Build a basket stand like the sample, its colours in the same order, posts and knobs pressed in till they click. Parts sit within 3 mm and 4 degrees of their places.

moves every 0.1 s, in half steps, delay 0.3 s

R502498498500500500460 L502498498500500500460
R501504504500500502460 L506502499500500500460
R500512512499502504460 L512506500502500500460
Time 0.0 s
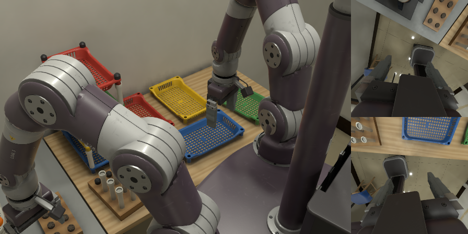C540 R528693478501600500563499577094e541574450 L413700380500600499563500578094e451586366

R497526528499506506470 L526516503502500502480
R492546545498510510500 L541528508
R489560561500512512500 L549534511
R489568571499514514500 L551534510
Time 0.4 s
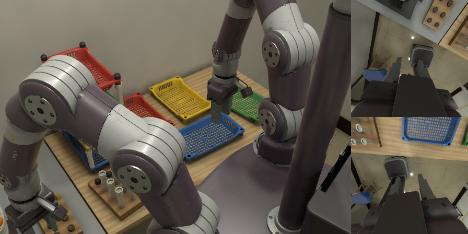C540 R527695480499600500564501577031e541575452 L415702380500600500563500578034e451586366

R488570575501516514500 L544528506
R488572575501516514500 L530518504
R486570575501514514500 L516508501
R486570577503514515500 L507502497
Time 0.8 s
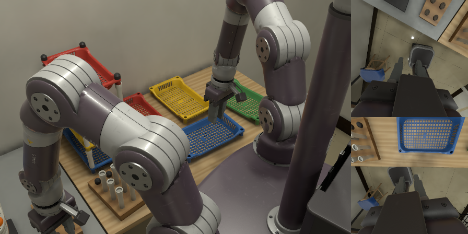C540 R525709493490600498571508570026e539585467 L425709382499600500563501578034e452588369

R486570577503516515500
R486570577503516515500
R486566573503514515500
R489560567504512513500
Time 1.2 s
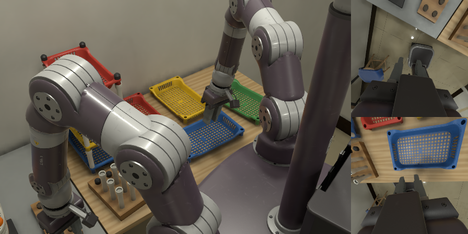C540 R522725509481598500577515562026e540602481 L428711383499600500563500578034e453589370

R492548555504510511500
R493530537504508509500
R497514518
hold
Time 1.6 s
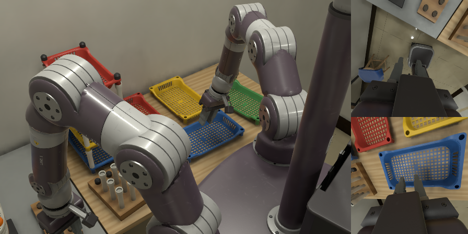C540 R519739524472596503581522554026e542620490 L428711383499600500563500578034e453589370

R500498500
L500500498
hold
hold
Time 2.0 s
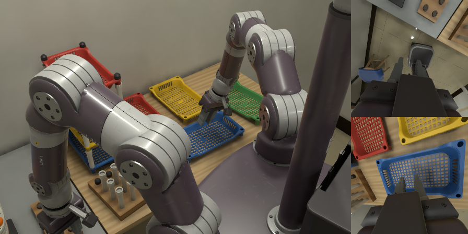C540 R519743528469595505582524552026e543627492 L428711383500600500563500578034e453589370

hold
R501496496 L501498496
hold
R501496496
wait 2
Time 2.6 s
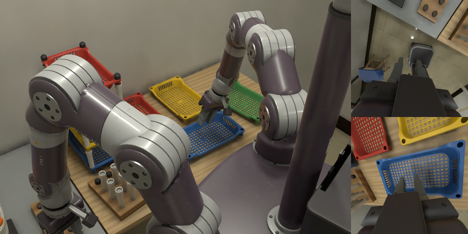C540 R519743528469595505582524553026e542627492 L428711383500600500563500578034e453589370

hold
B500495502
B499487505
B499478508
B499471511
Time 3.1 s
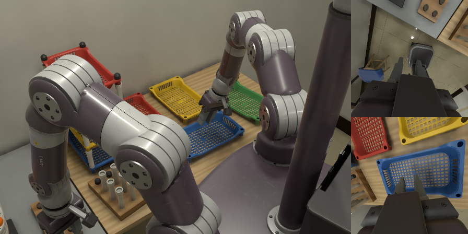C540 R519742528469595505582524553026e542626492 L428711383500600500563500578034e453589370

B498463515
B498455518
B498449520
B498444522
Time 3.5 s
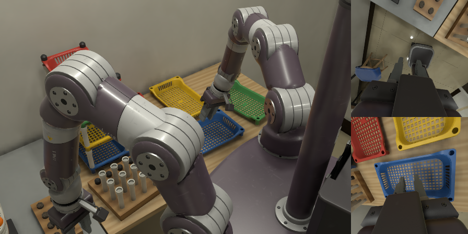C540 R521742535469595504580524555026e545626499 L434711387500600500561500580034e458589375

B498439523
B498435525
B498432527
B498431527
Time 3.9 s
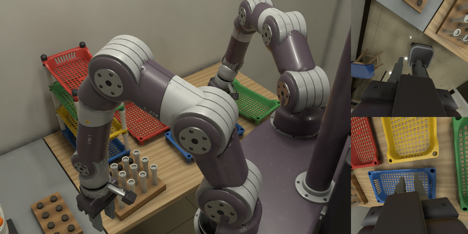C540 R526742550469595502577524560026e552626515 L448711398500600500555500583034e472589386

B498430527
B498431527
B498432526
B497435525
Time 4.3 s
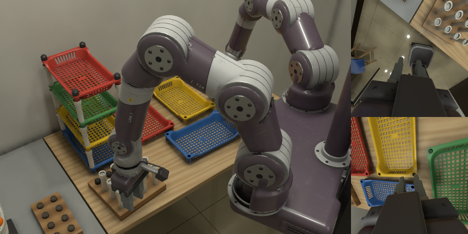C540 R531742572469595500572524566026e560626538 L466711413500600500549500587034e490589403

B497439524
B498443523
B499448520
B499455518
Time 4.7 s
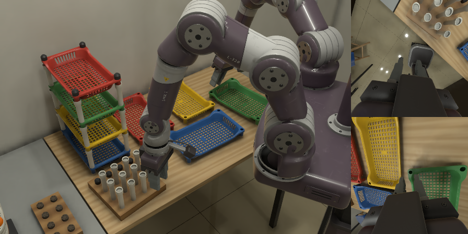C540 R534743593469595497566524571026e566626561 L482711430499600500542500591034e507589422

B498462515
B498470512
B499478509
B500486505
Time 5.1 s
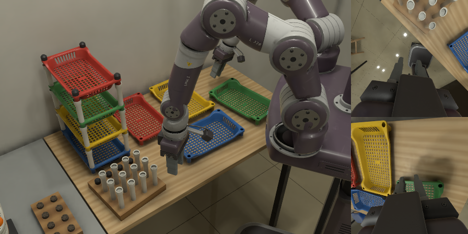C540 R535743609469595495562524575026e568626580 L493711443500600500536501593034e519589437

hold
hold
hold
hold
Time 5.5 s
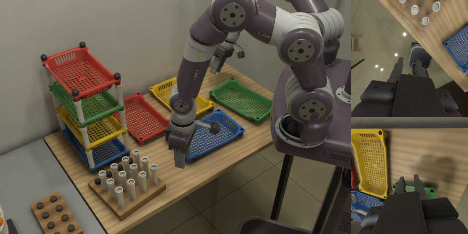C540 R536742615469595495560524576026e570626588 L497711448499600500534500594034e524589444

hold
hold
hold
hold
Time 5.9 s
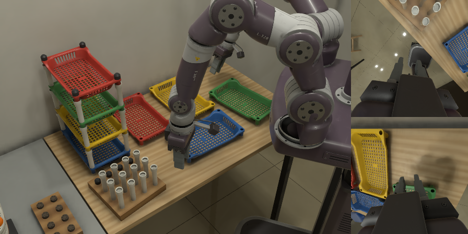C540 R536742614469595495560524576026e570626588 L496711447500600500534500594034e524589444

hold
L495502504500502500500
L485508514500506500500
L467516530501514498500
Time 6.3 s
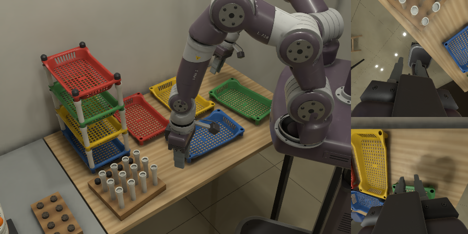C540 R536742615469595495560524576026e570626588 L496711448500600500534500594034e524589444

L452524544500518500500
L442530554502522501500
L437534559502524501500
L433534561502526501500
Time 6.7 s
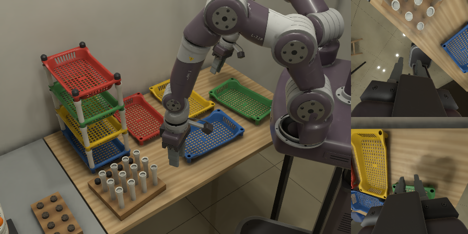C540 R536742614469595495560524576026e570626588 L491714452500600500541500591034e521592446

L433534561502526501500
L433534561501526503500
L435532562501526503500
L440530558502522501500
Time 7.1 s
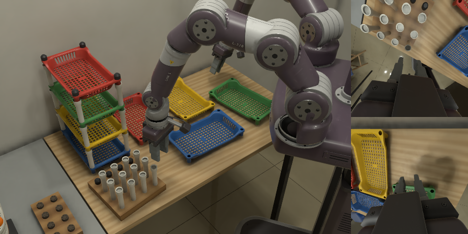C540 R536742614469595495560524576026e570626588 L477721465501600500556500583034e513602454

L446528550502520501500
L461520536501514503500
L478510519501508503500
L489502508502504501500
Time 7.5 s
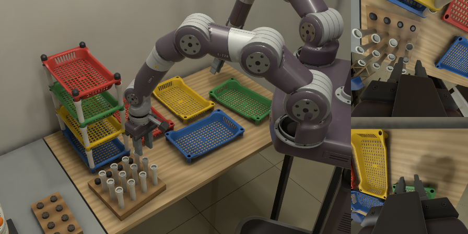C540 R536742615469595495560524576026e570626588 L464728478501600499570500572034e506615462

hold
hold
L501500498
hold
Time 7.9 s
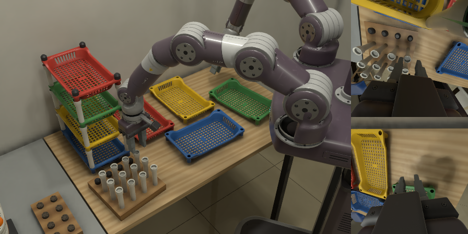C540 R536742615469595495560524576026e570626588 L459731482501600500574500567034e504622465

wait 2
L500508496
L497520494
L497536494501500503500
L496546495
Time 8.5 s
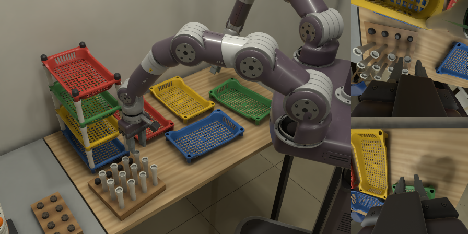C540 R536742615469595495560524576026e570626588 L459731482500600500574500567034e504623465

L499540497
L501528498
L501512498
L502502497
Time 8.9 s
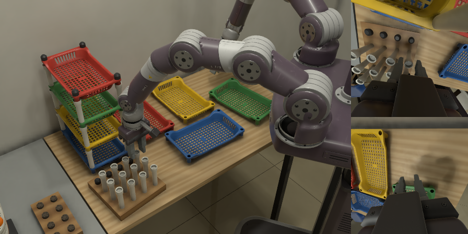C540 R536742615469595495560524576026e570626588 L458738481500600500574500567034e502629465

hold
L502498497500500500466
L501498498
hold
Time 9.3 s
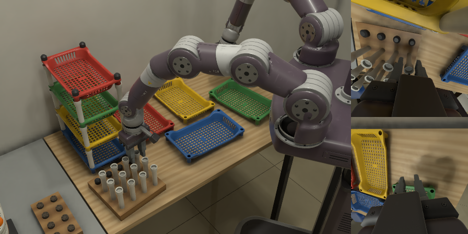C540 R536742615469595495560524576026e570626588 L458742481499600500574500567034e502632465

hold
L501492498
L502482497
L504468497
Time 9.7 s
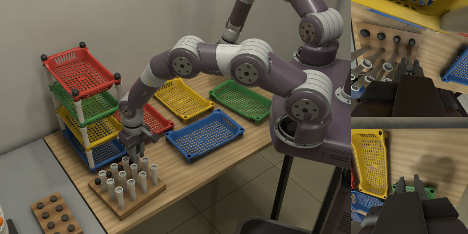C540 R536742615469595495560524576026e570626588 L458742481499600500574501567021e502632465

L504456500
L513452510
L530454524
L547458543
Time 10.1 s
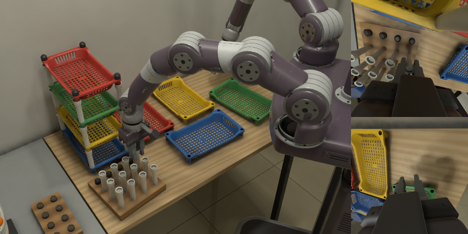C540 R536742614469595495560524576026e570626588 L458737481499600500574501567021e502629465

L560462557
L566474567501500498500
L565492576
L555506582
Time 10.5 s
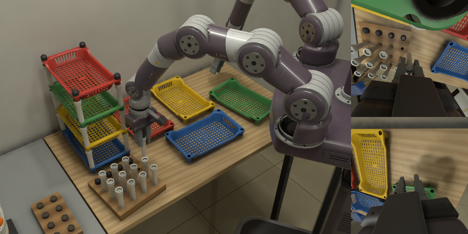C540 R536742614469595495560524576026e570626588 L465728488499600500574501567021e507619468

L542514588
L532516589
L527516582
L522514567
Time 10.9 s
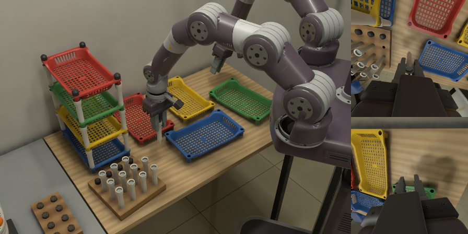C540 R536742615469595495560524576026e570626588 L477727505499600500574501567021e514616478

L514510545
L508504523
L502500508
hold
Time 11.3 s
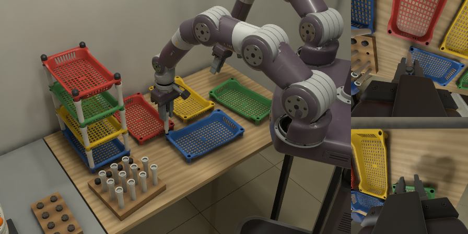C540 R536742615469595495560524576026e570626588 L482731523499600500574501567021e519624489

hold
hold
hold
hold
hold
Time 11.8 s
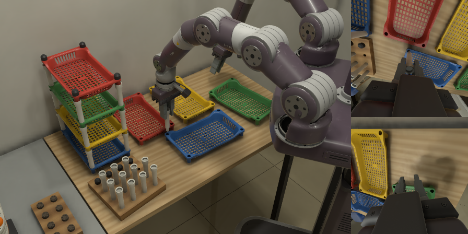C540 R536742615469595495560524576026e570626588 L483731524499600500574500567021e519624489

hold
L501504494
L500512491
L499520493
L500524496
L501526498
L501528498
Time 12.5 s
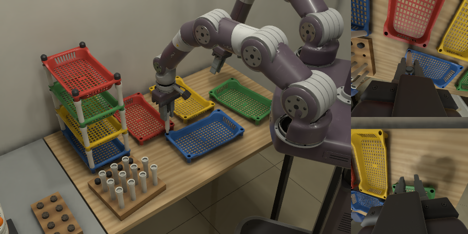C540 R536742615469595495560524576026e570626588 L483733523499600500574500567021e519625489

L502522497
L506518494
L509520492
L510524490
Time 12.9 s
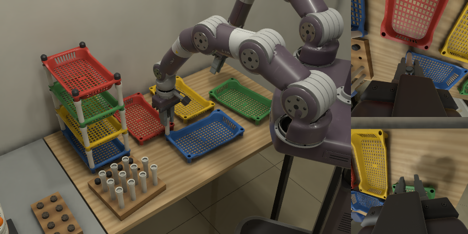C540 R536742615469595495560524576026e570626588 L482739523499600500574500567021e518630490

L510526490
hold
hold
hold
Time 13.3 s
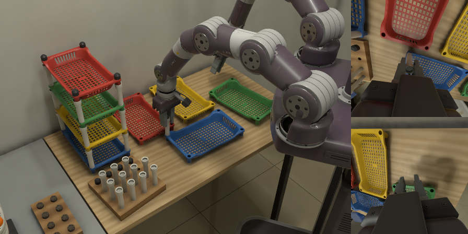C540 R536742614469595495560524576026e570626588 L482739523498600501574501567022e518631490

L507512492
L503500495497500496512
L502498497
hold
hold
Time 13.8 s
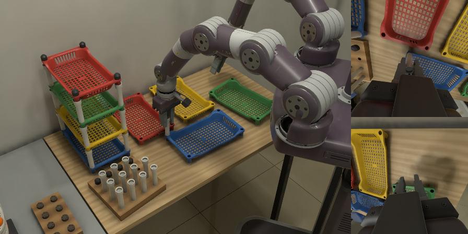C540 R536742614469595495560524576026e570627588 L482740523498600501574501567022e518631490

L502494497
L501484498
L501472498
L502458497
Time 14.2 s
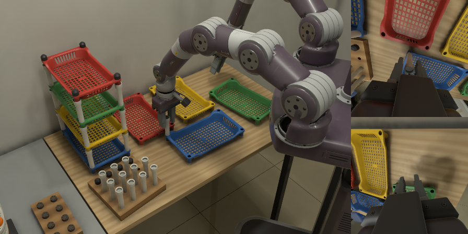C540 R536742614469595495560524576026e570626588 L482740523500600500574500567034e518631490

L501448489
L493444468
L486448444
L478460421
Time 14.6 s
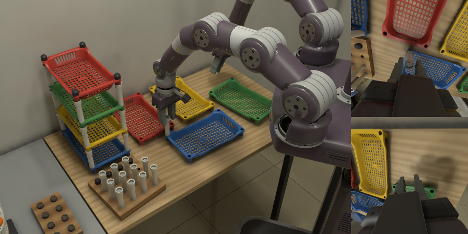C540 R536742615469595495560524576026e570626588 L483734523499600500574500567034e519626489

L472476406
L469498400
L466516398
L466522398
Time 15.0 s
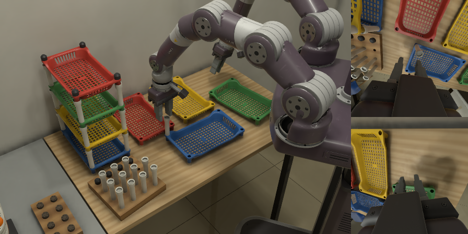C540 R536742615469595495560524576026e570626588 L480724513499600500574500567034e518615482

L465522400
L468524406
L472526415
L480520438
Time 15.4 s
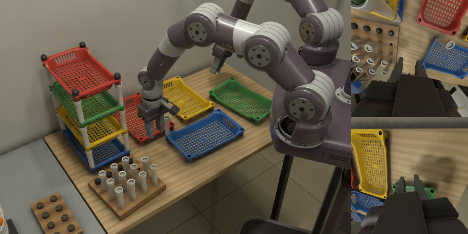C540 R536742615469595495560524576026e570626588 L472726489500600501574499567034e510614468

L487514463
L494506483
hold
hold
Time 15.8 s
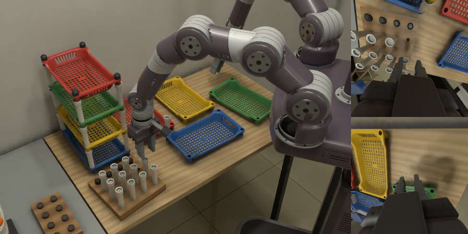C540 R536742614469595495560524576026e570626588 L467731475500600501574499567034e506617461

hold
hold
hold
hold
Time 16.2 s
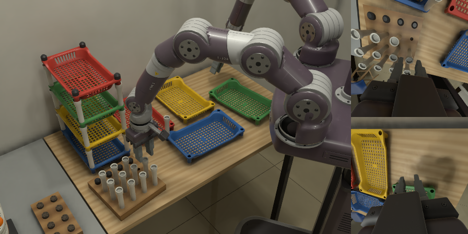C540 R536742615469595495560524576026e570626588 L466731473500600500574500567034e505617460

L502508497
L502520497
L501536498
L501544498500498500500
L501538498
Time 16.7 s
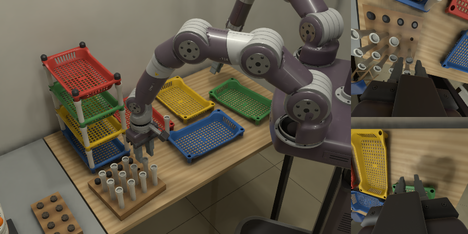C540 R536742614469595495560524576026e570626588 L466733473500600500574500567034e505618460

L501526498
L501512498
hold
hold
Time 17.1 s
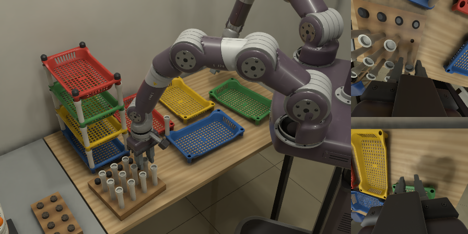C540 R536742615469595495560524576026e570626588 L466741473500600500573500568034e503625461

L501498498500500500466
hold
hold
hold
L504496497
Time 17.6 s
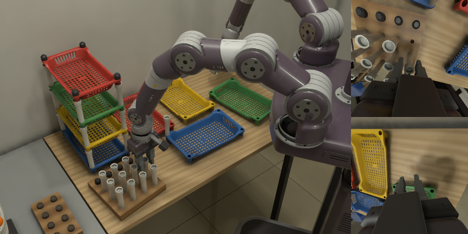C540 R536742614469595495560524576026e570626588 L466742473500600500573500568022e503626461

L504486497
L501474498
L503464499
L505460503
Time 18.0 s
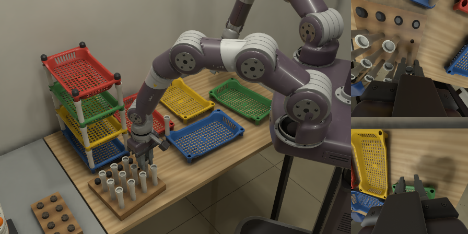C540 R536742614469595495560524576026e570626588 L466742473500600500573500568021e503626461

L519464520
L533470539
L550474558
L560478573
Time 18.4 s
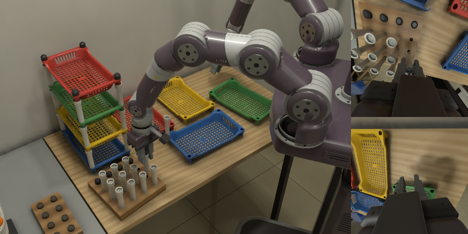C540 R536742614469595495560524576026e570626588 L467734474500600500573500568021e505620461

L566482579
L567484581
L568490582
L568494582
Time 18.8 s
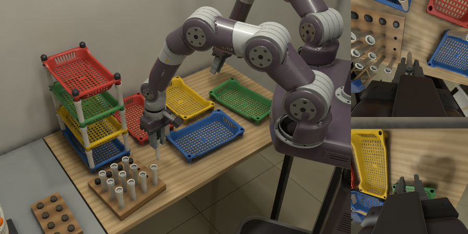C540 R536742615469595495560524576026e570626588 L477729487499600499573501568021e511614468

L569498580
L568502580
L568504580
L568502582
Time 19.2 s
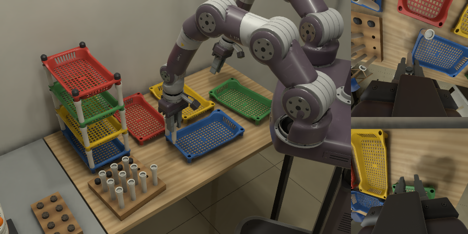C540 R536742615469595495560524576026e570626588 L491727505499600499573501568021e520611480

L568496582
L568492582
L567492581
L568494582
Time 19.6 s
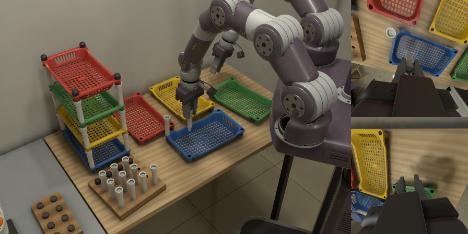C540 R536742615469595495560524576026e570626588 L505728523499600499573501568021e529613491

L568500582
L567506581
L562512574
L555516565
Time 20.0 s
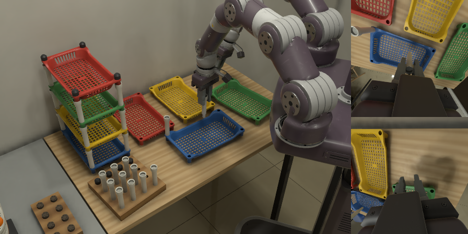C540 R536742615469595495560524576026e570626588 L519727541499600499573501568021e540616500

L541514549
L524512530
L511506513
hold
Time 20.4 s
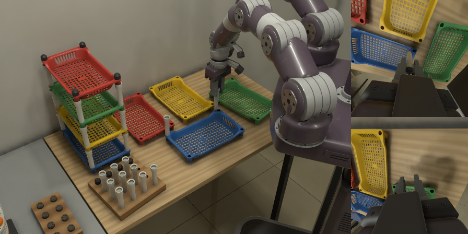C540 R536742615469595495560524576026e570626588 L531730557499600499573501568021e548624508

L501498498501500498500
hold
hold
hold
